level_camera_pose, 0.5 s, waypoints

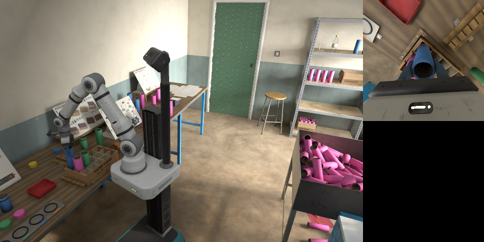R -728 847 1283, 0 100 1, -36 -1 93, 53. Base. Camera 1057, 1 43 90, 100 -1 0
R318712571500600501464499593053 B500500500

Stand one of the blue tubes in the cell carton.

R318726571500600501464499593051
